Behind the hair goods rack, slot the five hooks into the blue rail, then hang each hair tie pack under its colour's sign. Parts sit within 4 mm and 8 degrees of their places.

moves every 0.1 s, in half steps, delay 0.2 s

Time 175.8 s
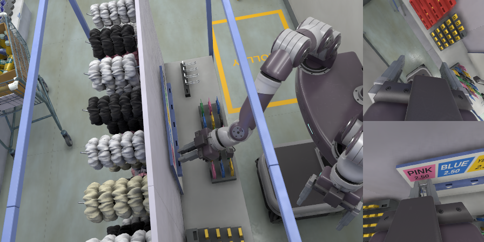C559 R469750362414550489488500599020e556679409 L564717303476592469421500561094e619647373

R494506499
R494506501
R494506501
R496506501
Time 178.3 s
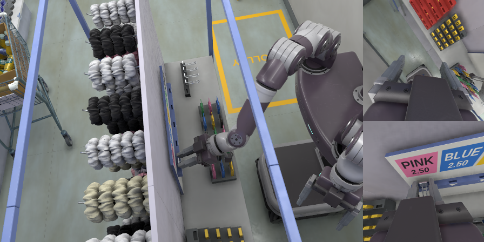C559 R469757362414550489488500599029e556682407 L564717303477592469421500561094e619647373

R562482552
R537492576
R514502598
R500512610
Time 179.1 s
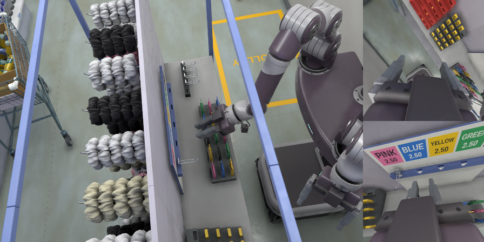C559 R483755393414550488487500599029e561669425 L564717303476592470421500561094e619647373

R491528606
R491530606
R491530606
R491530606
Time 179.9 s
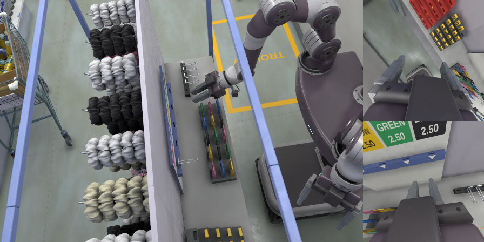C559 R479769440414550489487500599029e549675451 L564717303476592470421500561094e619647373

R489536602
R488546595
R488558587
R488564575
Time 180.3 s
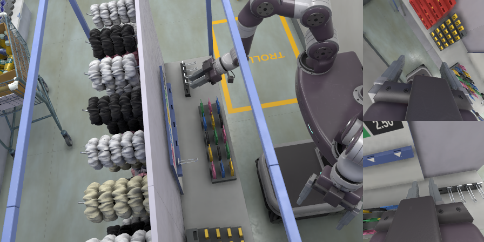C559 R476777462414550489487500599029e543683468 L564717303476592470421500561094e619647373

R491562561
R494550544
R495532528
R497516514
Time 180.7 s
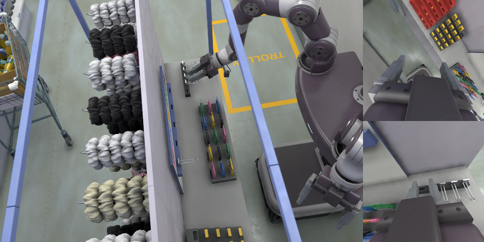C559 R474791478414550488487500599029e538696480 L564717303476592469421500561094e619647373

hold
hold
hold
hold
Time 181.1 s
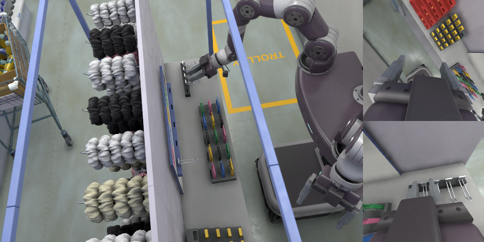C559 R473794481414550489487500599029e538698481 L564717303476592469421500561094e619647373

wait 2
R501498496
hold
R500498498
hold
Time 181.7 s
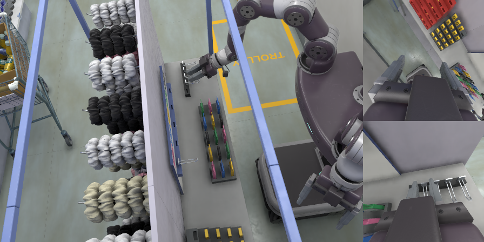C559 R473794480414550489487500599029e538698481 L564717303476592469421500561094e619647373

hold
R494508499
R488520498
R484528497
R484528497
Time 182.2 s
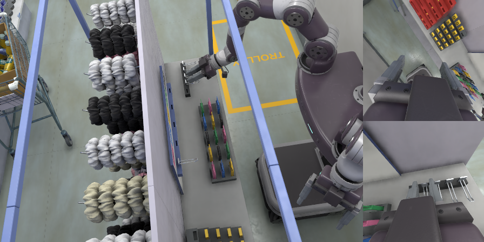C559 R471797480414550489487500599029e536701481 L564717303476592469421500561094e619647373

R490522498
R494512499
R498504500
hold
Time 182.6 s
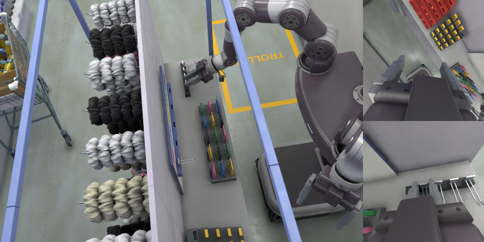C559 R468802480414550489487500599029e534706480 L564717303476592469421500561094e619647373

hold
R502498500500500500483
hold
hold
hold
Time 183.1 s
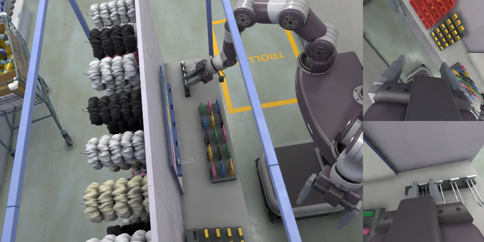C559 R468802480414550489487500599020e534706480 L564717303476592469421500561094e619647373

R502490500
R502476500
R502458498
R502442498
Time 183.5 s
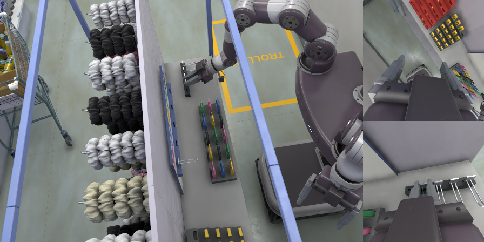C559 R468801480414550489487500599020e535704480 L564717303477592469421500561094e619647373

R501426492
R502410480
R501406460
R501414437
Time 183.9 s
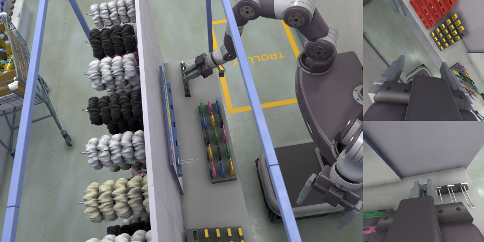C559 R469787479414550489488500599020e540690477 L564717303477592469421500561094e619647373

R503430419
R503446407
R502460399
R503468395
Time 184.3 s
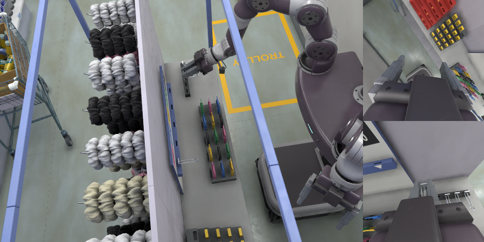C559 R469770464414550490488500599020e546677464 L564717303477592469421500561094e619647373

R503472395
R503472395
R503472395
R503472395
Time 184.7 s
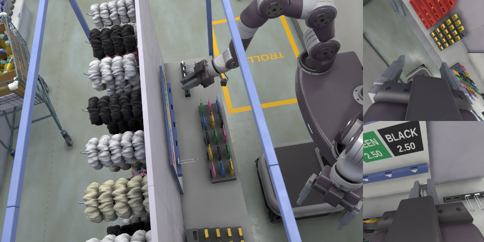C559 R469763441414550490488500599020e550672449 L564717303477592469421500561094e619647373

R503472397
R505472397
R505470397
R503472397
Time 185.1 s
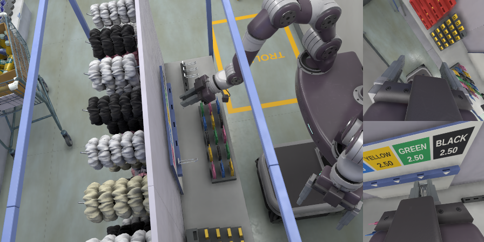C559 R469758418414550490488500599020e554670436 L564717303477592469421500561094e619647373

R500474398
R499476404
R491482419
R481492436
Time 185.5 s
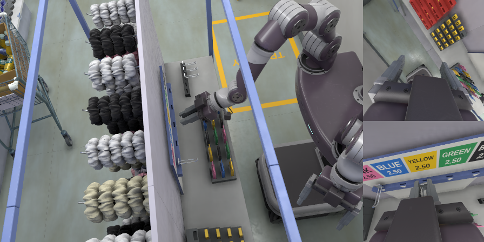C559 R470752395414550490488500599020e557671425 L564717303476592469421500561094e619647373

R480500456
R484500477
R492498490
R498498500
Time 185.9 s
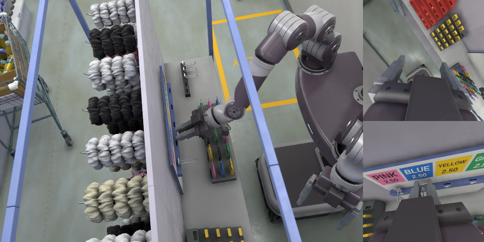C559 R466751382414550489488500599020e554674419 L564717303476592469421500561094e619647373

hold
hold
hold
hold
hold
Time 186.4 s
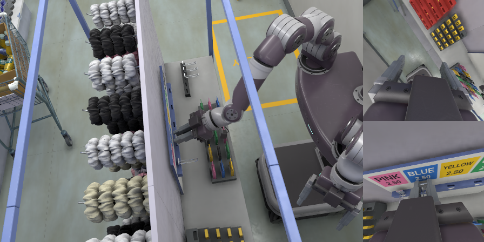C559 R465751381414550489487500599020e554675419 L564717303476592469421500561094e619647373

R501498504
hold
R501498504
hold
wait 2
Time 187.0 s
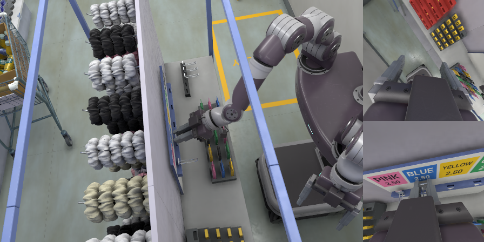C559 R465751381414550489487500599020e554675419 L564717303476592469421500561094e619647373

R500502500
R498506500
R498508500
R500508502
R502510502
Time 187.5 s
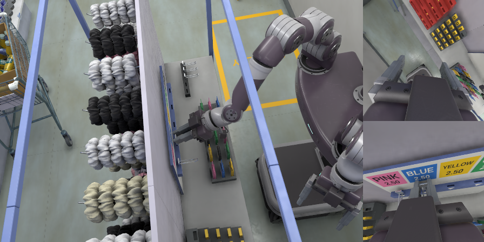C559 R464752381414550489488500599020e553676418 L564717303476592469421500561094e619647373

R502510502
R502508502
R502508502
R502510502
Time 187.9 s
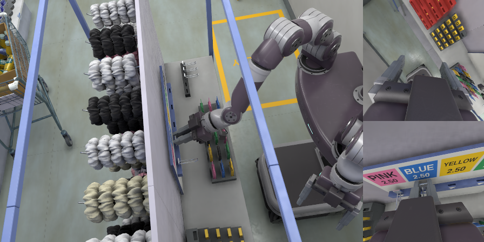C559 R464755381414550489487500599020e552677418 L564717303476592469421500561094e619647373

R502510502
R502508502
R502508502
hold
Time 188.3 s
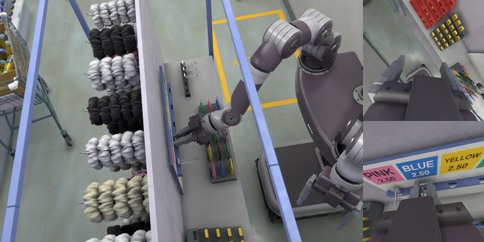C559 R464757381414550489487500599020e551679417 L564717303476592469421500561094e619647373

hold
R502498502
hold
hold
hold
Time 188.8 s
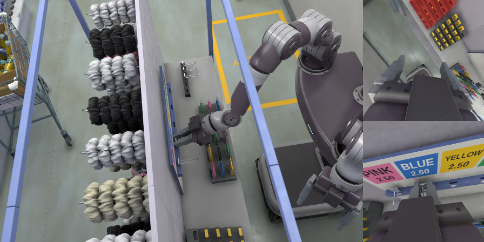C559 R464758381414550489487500599020e551679417 L564717303476592469421500561094e619647373

R502498502500500500510
R502498502500500500509
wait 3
R512492502
R528484505
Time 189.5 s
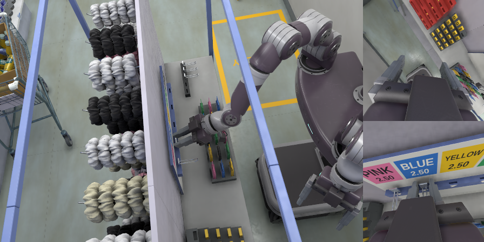C559 R464758381414550489487500599029e551679417 L564717303476592469421500561094e619647373

R553478510
R574472518
R570476537
R553486563
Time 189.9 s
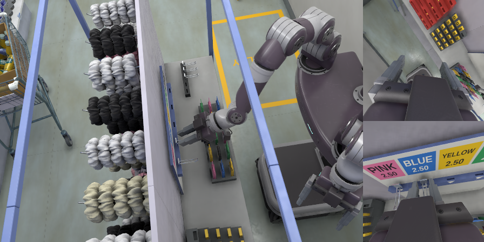C559 R472755382414550489487500599029e558672419 L564717303477592469421500561094e619647373

R528498589
R507506605
R498518611
R494526611
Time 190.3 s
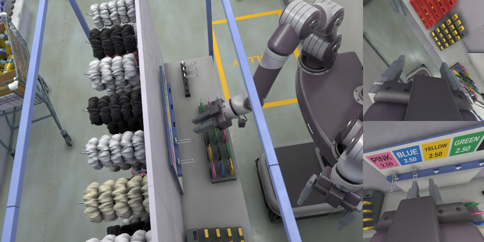C559 R482752397414550489487500599029e563666429 L564717303476592470421500561094e619647373

R490530608
R490534608
R490532608
R491532606
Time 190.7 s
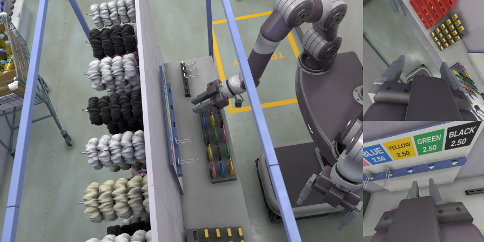C559 R480758421414550488487500599029e558668441 L564717303476592470421500561094e619647373

R491534606
R491534606
R491534604
R489532604
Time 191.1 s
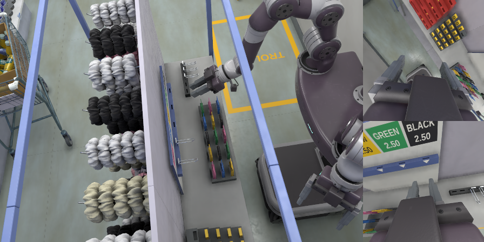C559 R478766445414550488487500599029e551673455 L564717303476592470421500561094e619647373

R489534604
R489540602
R488552595
R488564587
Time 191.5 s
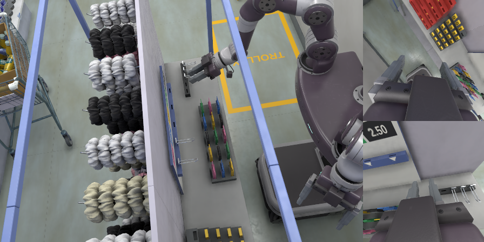C559 R476774468414550488487500599029e546681471 L564717303476592470421500561094e619647373

R489566571500502500500
R490562555
R493546539
R496528524
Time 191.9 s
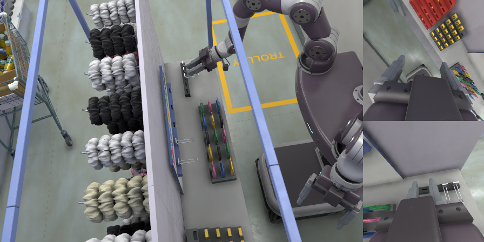C559 R473789486414550488487501599029e541696484 L564717303476592469421500561094e619647373

R498512510
hold
hold
hold
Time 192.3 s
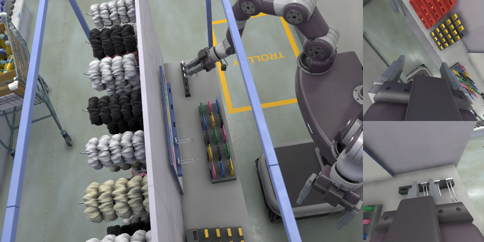C559 R472794490414550489487500599029e540700487 L564717303476592469421500561094e619647373

hold
hold
R501498496
hold
hold
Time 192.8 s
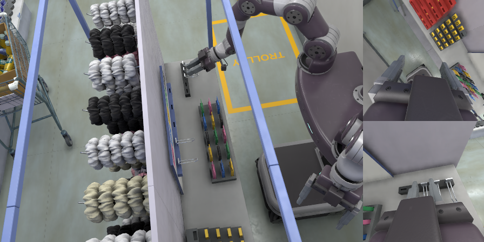C559 R472794490414550489488500599029e540700487 L564717303476592469421500561094e619647373

hold
R494508499
R486520497
R484528497
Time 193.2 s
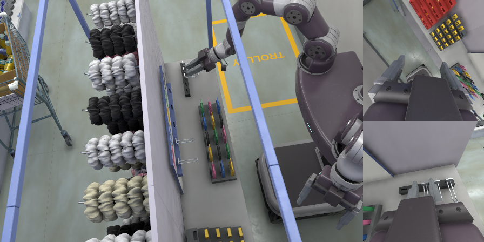C559 R471795490414550489488500599029e539701487 L564717303476592469421500561094e619647373

R484528497
R490520498
R494510499
R498502500
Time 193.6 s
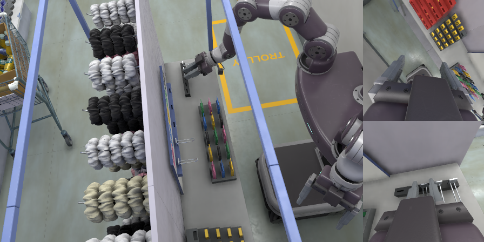C559 R468801489414550489487500599029e537707486 L564717303476592469421500561094e619647373

hold
R502498498500500500483
hold
hold
